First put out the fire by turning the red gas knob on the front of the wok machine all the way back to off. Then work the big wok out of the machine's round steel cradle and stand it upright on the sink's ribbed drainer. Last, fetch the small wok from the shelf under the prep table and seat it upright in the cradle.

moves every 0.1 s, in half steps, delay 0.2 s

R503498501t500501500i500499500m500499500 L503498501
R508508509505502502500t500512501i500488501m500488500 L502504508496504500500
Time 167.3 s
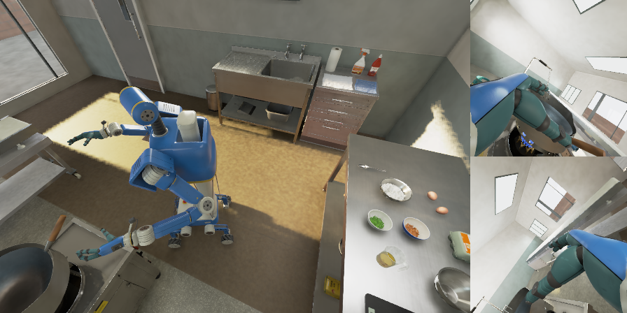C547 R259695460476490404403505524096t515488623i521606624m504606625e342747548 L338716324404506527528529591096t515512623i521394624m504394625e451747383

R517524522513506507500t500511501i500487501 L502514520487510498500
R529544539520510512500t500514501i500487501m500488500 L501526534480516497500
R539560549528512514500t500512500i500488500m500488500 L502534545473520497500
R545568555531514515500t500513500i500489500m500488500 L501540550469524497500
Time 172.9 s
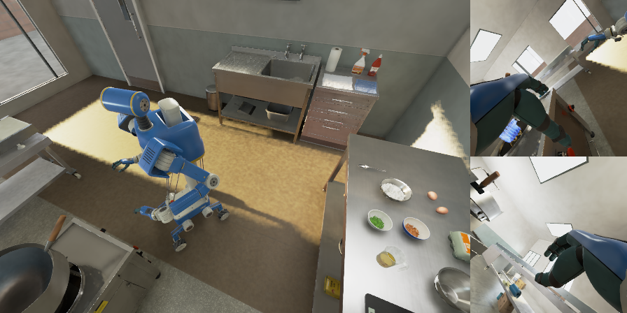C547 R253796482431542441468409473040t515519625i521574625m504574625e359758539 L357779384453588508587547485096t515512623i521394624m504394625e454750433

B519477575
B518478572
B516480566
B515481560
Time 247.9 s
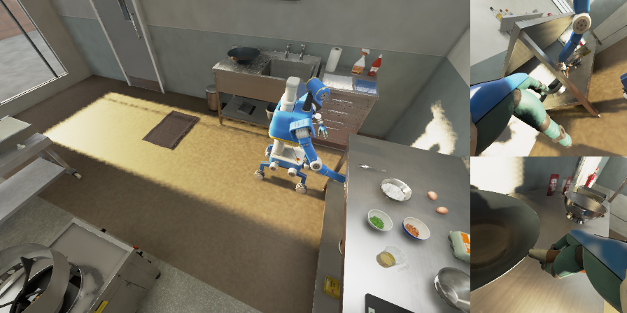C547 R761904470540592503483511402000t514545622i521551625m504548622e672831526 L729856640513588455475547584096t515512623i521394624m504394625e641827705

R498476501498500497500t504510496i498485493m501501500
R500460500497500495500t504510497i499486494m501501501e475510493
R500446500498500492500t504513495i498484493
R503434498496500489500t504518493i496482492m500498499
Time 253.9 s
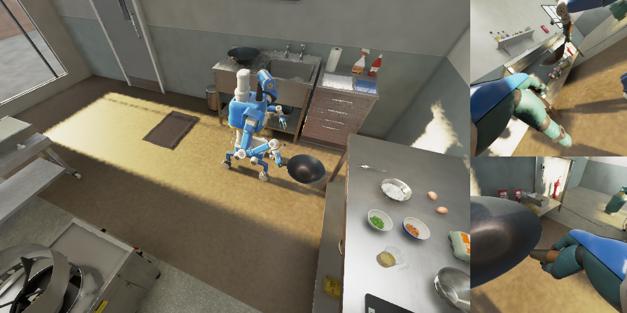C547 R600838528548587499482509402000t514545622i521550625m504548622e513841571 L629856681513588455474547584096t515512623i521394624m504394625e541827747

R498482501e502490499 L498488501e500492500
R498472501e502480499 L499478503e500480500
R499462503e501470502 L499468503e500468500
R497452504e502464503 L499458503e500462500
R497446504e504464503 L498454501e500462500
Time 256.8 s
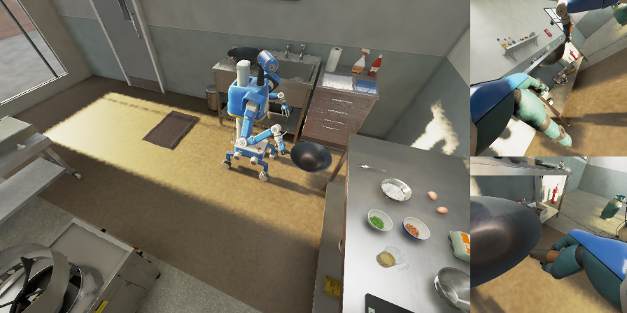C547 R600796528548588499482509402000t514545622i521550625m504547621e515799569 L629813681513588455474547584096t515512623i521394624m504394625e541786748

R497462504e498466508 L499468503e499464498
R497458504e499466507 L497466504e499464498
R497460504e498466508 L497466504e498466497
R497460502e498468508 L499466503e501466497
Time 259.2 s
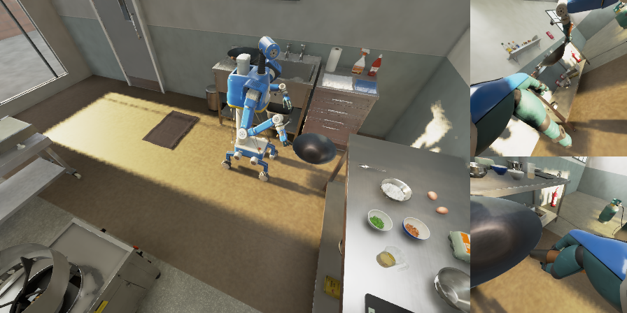C547 R600770528548588499482509402000t514545622i521550625m504547621e515773569 L629787681513588455474547584096t515512623i521394624m504394625e541760748

R497460504e498466508 L498466501e498464497
R497460504e498466508 L499468503e499464498
R497458504e499466507 L497466504e499464498
R497458502e499466507 L497466504e499464498
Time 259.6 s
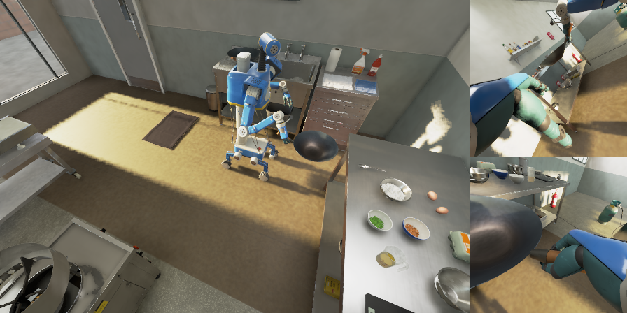C547 R600763528548588499482509402000t514545622i521550625m504547621e515767569 L629781681513588455474547584096t515512623i521394624m504394625e541754747

R497460502e498466508 L497466502e499464498
R495462503e498466508 L499466503e501464497
R496460505e498466508 L499466503e501464497
R497458504e499466507 L499466503e501464497
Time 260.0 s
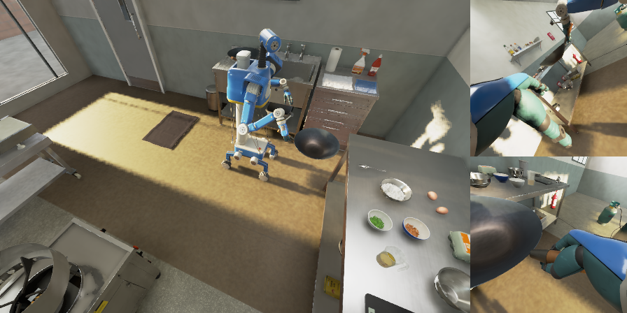C547 R600757528548588499482509402000t514545622i521550625m504547621e515761569 L629775681513588455474547584096t515512623i521394624m504394625e541747748

R497458504e499466507 L497466502e499464498
R497462502e496466509 L497468504e498466497
R495462503e496466509 L497468504e498464497
R495460503e498466508 L499466503e501464497
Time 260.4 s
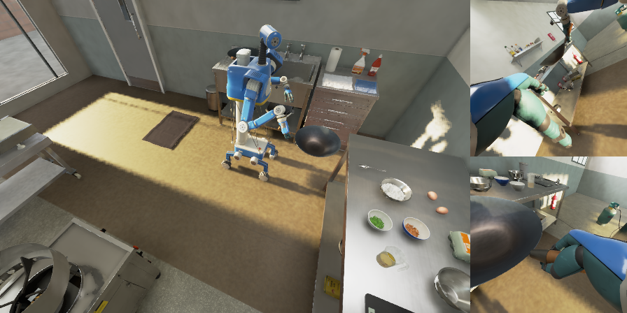C547 R600750528548588499482509402000t514545622i521550625m504547621e515754569 L629768681513588455474547584096t515512623i521394624m504394625e541741748

R497458504e500466509 L498464501e499464498
R497460504e500466509 L497464504e500462496
R497460504e498466508 L497466504e500462496
R496460505t512528485i497468480e498466508 L497466504e500462496
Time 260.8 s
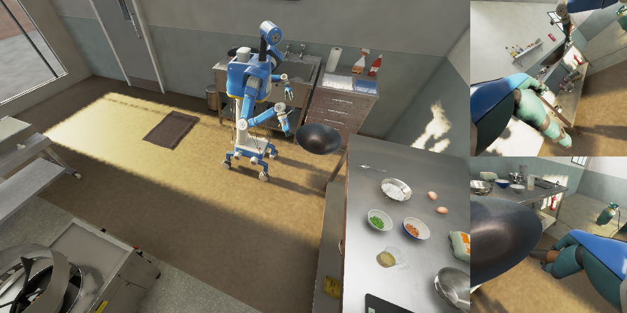C547 R600744528548588499482509402000t514545622i521550625m504547621e515748569 L629762681513588455474547584096t515512623i521394624m504394625e541735747

R496456505e499466507 L498464501e500464500
R496458505e499466507 L499464503e500464500
R497460504e498466508 L497466504e499464498
R497460502e498466508 L497466504e498464497
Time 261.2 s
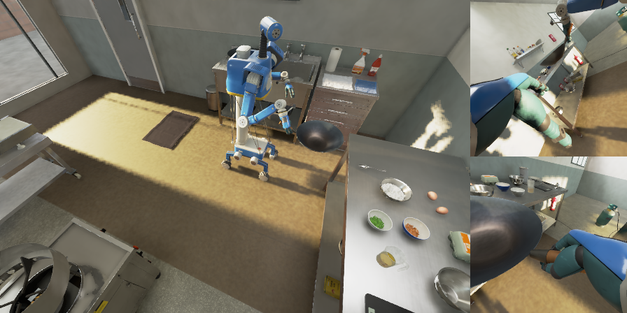C547 R600739528548588499482509402000t514544622i521550625m504547621e515743569 L629756681513588455474547584096t515512623i521394624m504394625e541730747

R497460502e498466508 L497468504e498464497
R495460503e498466508 L497466504e501464497
R496460505e498466508 L497466502e501464497
R496460505e499466507 L498464501e501464497
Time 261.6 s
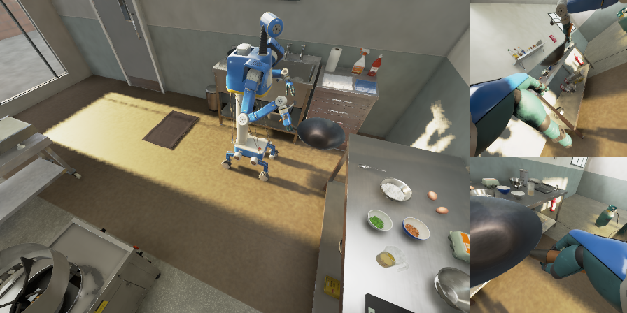C547 R600731528548588499482509402000t514544622i521550625m504547621e515735569 L629749681513588455474547584096t515512623i521394624m504394625e541722748

R497460504e499466507 L499466503e501464497
R497458504e499466507 L497466504e501464497
R496460505e498466508 L497468504e498464497
R496462505e498466508 L497468504e498466497
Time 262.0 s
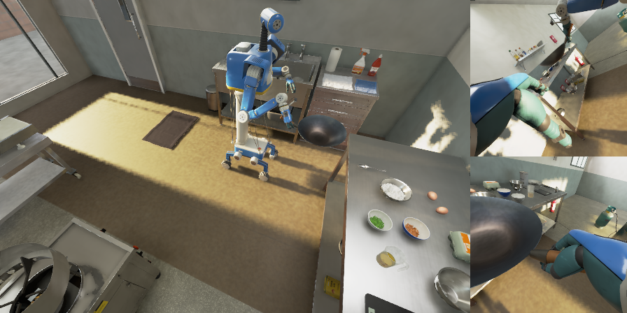C547 R600725528548588499482509402000t514544622i521550625m504547621e515729569 L629743681513588455474547584096t515512623i521394624m504394625e541715748

R495466503e495468512 L497472504e500466496
R497474502e492468514 L497480504e499468494
Re489478518 Le500478496
R496490505
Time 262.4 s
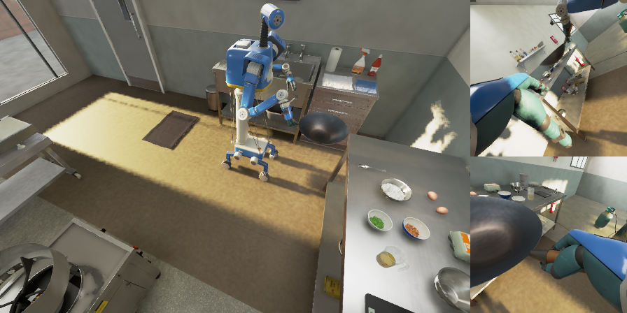C547 R600720528548588499482509402000t514544622i521550625m504547621e514724569 L629738681513588455475547584096t515512623i521394624m504394625e541711747

hold
hold
hold
hold
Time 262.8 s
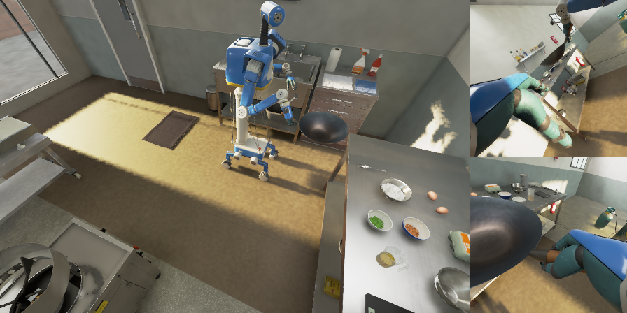C547 R600719528548588499482509402000t514544622i521550625m504547621e513722570 L629737681513588455474547584096t515512623i521394624m504394625e541708747

B501499499
B503496496
Rt512527486 B505493493
B508489490
B511485486
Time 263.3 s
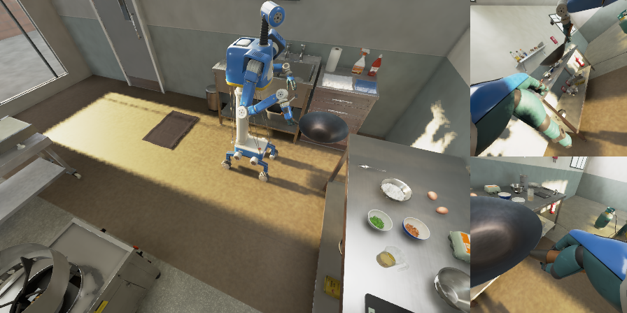C547 R599719527548587498481509402000t514544622i521550625m504547621e512722569 L629737680513588454475547585096t515512623i521394624m504394625e543708745

B513482483
B516479480
B518476476
B520473473
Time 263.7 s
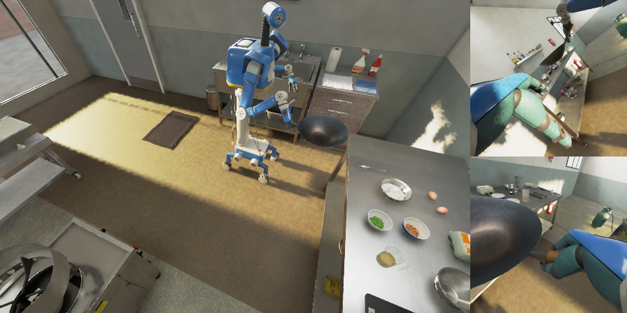C547 R595719516548588496477509403000t514544622i521550625m504547621e510722561 L632737667511588454479547586096t515512623i521394624m504394625e549708735

L497496499 B522469471
B525466468
B527463465
B528461462
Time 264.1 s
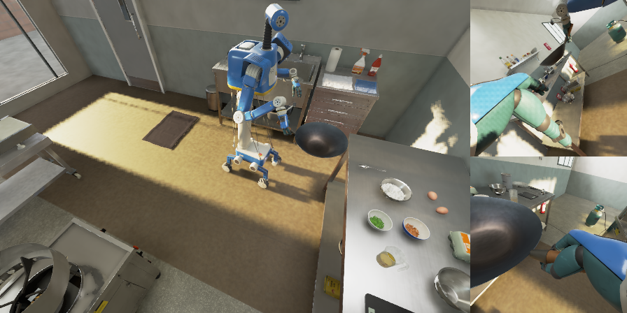C547 R586719497548588492469508405000t514544622i521550625m504546621e505722548 L636737644507588453486547587096t515512623i521394624m504394625e559708718

B530458460
B532455457
B533453455
B534451453
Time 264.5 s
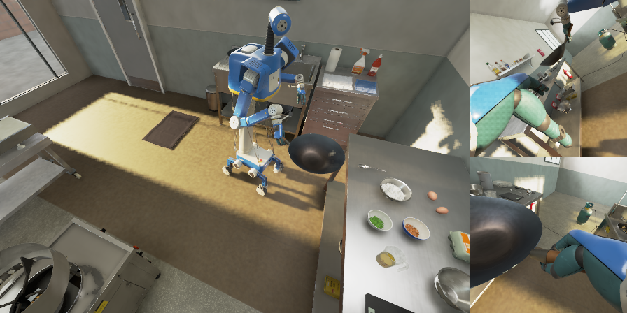C547 R571719470546588486458509410000t514544622i521550625m504546621e496722530 L638737611501588453497547588096t515512623i521394624m504394625e571708693

B536449451
R495492503495500491500 B538446449
R496492500 B539445448
B539444447
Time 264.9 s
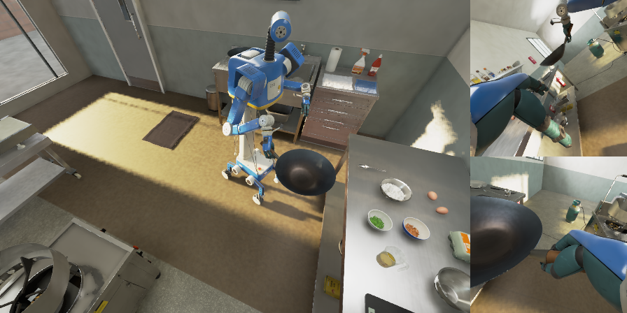C547 R547719441544588480445508417000t514544622i521550625m504546621e482722511 L634737570494588453510547588096t515512623i521394624m504394625e580708661

B540442445
B540441444
B542439442
B542440443
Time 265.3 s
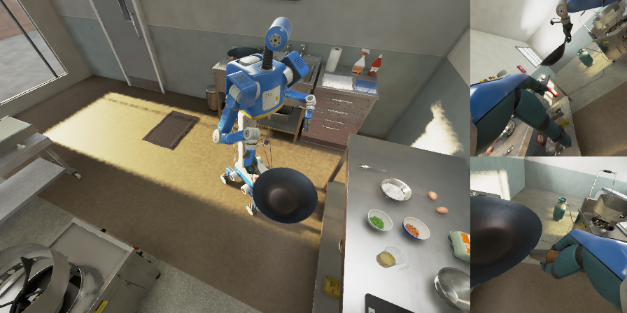C547 R516719412540588473432509427000t514544622i521550625m504546621e463722492 L624737525487588455524547585096t515512623i521394624m504394625e585708623

B542440443
B542438442
B542438442
B542439442
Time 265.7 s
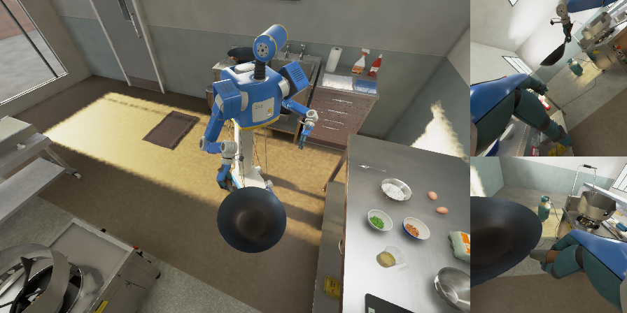C547 R483719391535588467421509439000t514544622i521550625m504546621e446722480 L607737485480588458537547580096t515512623i521394624m504394625e585708593

B543439442
B542439442
B541440443
B540442445
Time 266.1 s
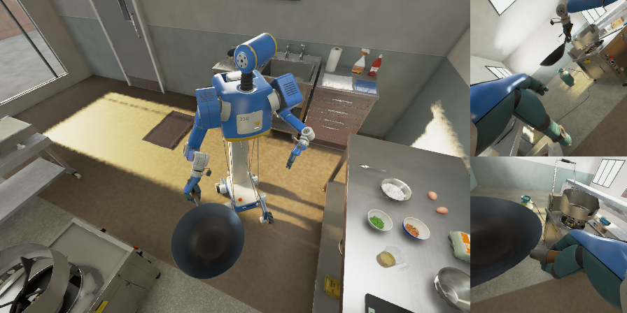C547 R442719373529588461412509454000t514544622i521550625m504546621e421722467 L580737444473588462551547572096t515512623i521394624m504394625e577708554

B540442445
B539445447
B538446449
B536448451
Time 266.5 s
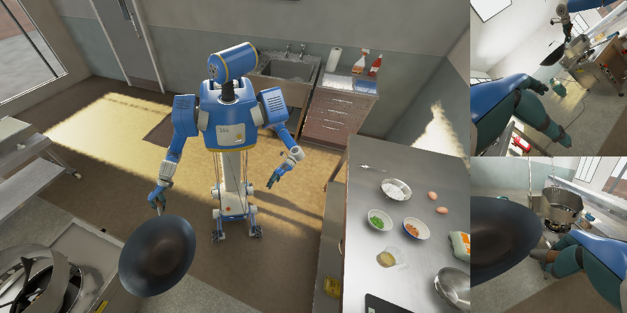C547 R394719361521588457405509472000t514544622i521550625m504546621e389722457 L543737405466588468564547561096t515512623i521394624m504394625e560708509

B535449451
B535451453
B533454456
B531456459
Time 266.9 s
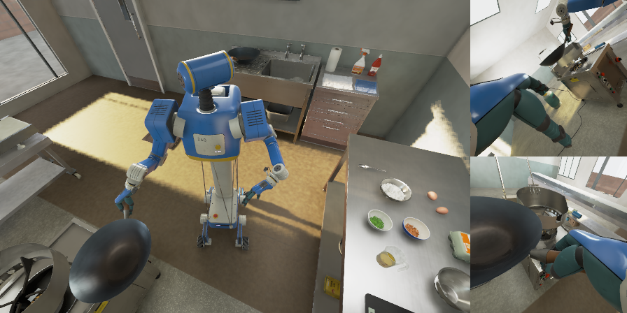C547 R355719359514588454401509486000t515544622i521550625m504546621e365722455 L509737380461588473572547551096t515512623i521394624m504394625e542708480

B529459461
B528462463
B525465466
B523467469
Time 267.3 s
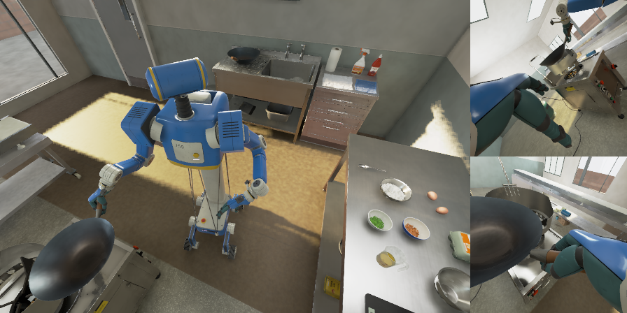C547 R323719362509587452400509499000t515544622i521550625m504546621e346722455 L478737363458588478578547541096t515512623i521394624m504394625e525708459

B521471472
B520474474
B517477478
B514481481
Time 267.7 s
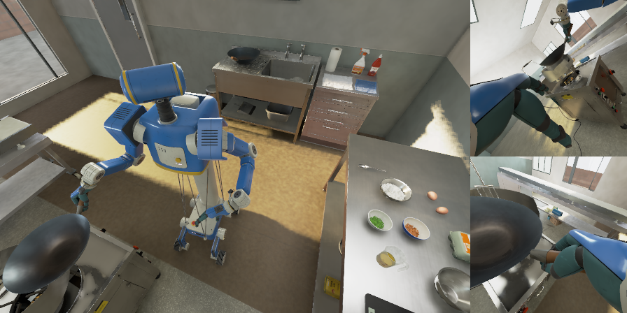C547 R299719367504587452401509508000t515544622i521550625m504546621e332722457 L455737353457588482582547534096t515512623i521394624m504394625e510708445

B512484484
B510487488
B507491491
B504495494
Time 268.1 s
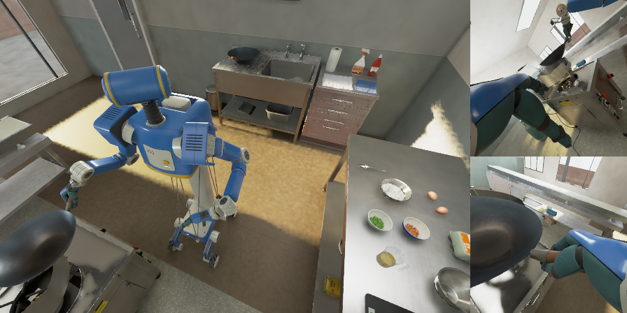C547 R287719370502587452401509513000t515544622i521550625m504546621e325722459 L441737348456588485583547530096t515512623i521394624m504394625e503708439

hold
hold
hold
hold
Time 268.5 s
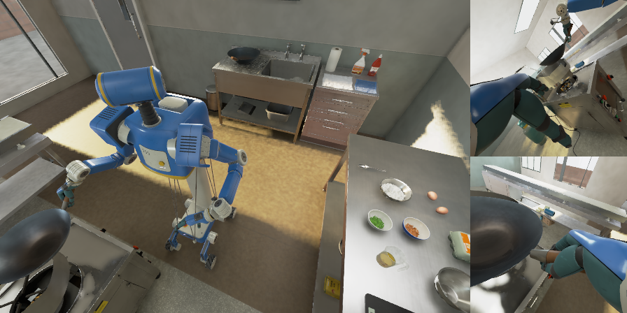C547 R283719372501587452402509515000t515544622i521550625m504546621e322722459 L436737347455588485584547528096t515512623i521394624m504394625e500708437

hold
hold
R489486488495502503500
R474478471499506503500
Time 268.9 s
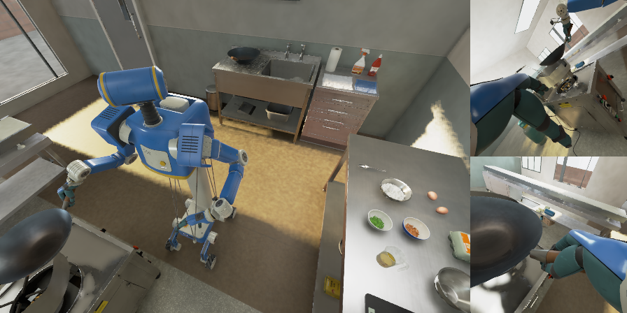C547 R283719371501587452402509515000t515544622i521550625m504546621e323722459 L437737347455588485584547528096t515512623i521394624m504394625e500708437

R456468451504508503500
R445466439508510502500
R442468434509512504500
R445472435509510504500e444460408 L504498503
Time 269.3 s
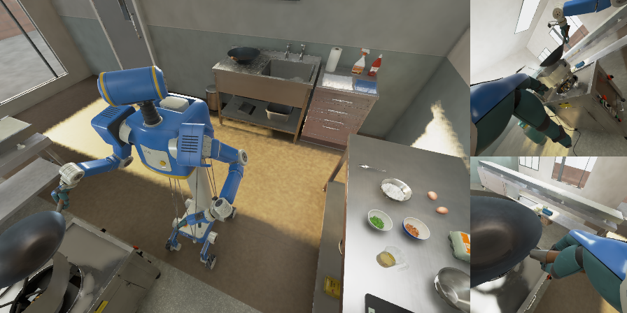C547 R277716365499590457402508519000t515544622i521550625m504546621e313719444 L437737347455588485584547528096t515512623i521394624m504394625e500708437

R454486443506508503500e456462426
R462500448505506502500e474470437
R474522453504502500500
R482534455503500501500
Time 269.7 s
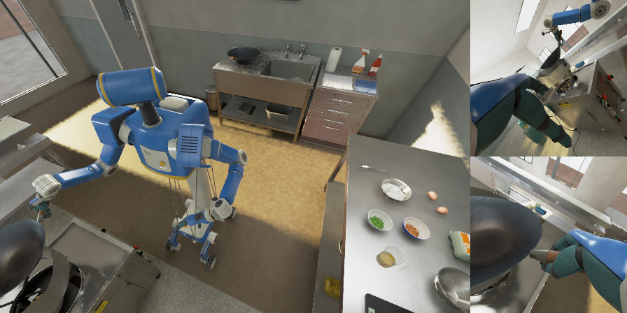C547 R266714353497595468404506526000t515544622i521550625m504546621e305714430 L437737347455588485584547528096t515512623i521394624m504394625e500709437

R484542456503500501500
R484540456500500500500
R484534456
R484528456493500504500
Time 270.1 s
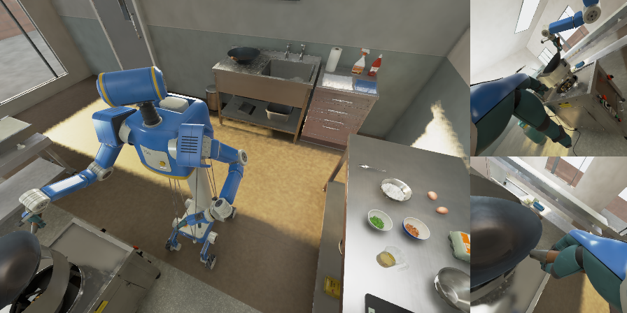C547 R260724342500598478404506528000t515544622i521550625m504546621e304710418 L437737347455588485584547528096t515512623i521394624m504394625e500708437

R483522454
R485518453
R485518453
R484520456
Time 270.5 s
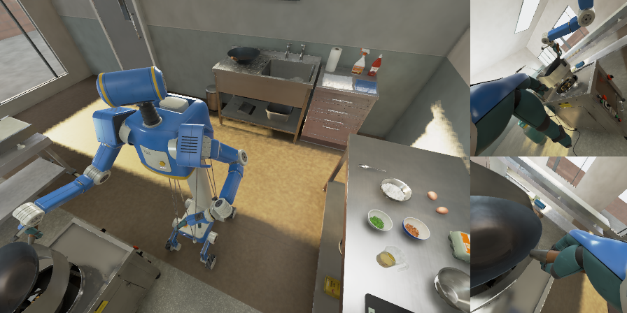C547 R256731333501598480404507528000t515544622i521550625m504546621e305708411 L437737347455588485584547528096t515512623i521394624m504394625e500708437

R487520464
R493520474
R498520488
R501520497
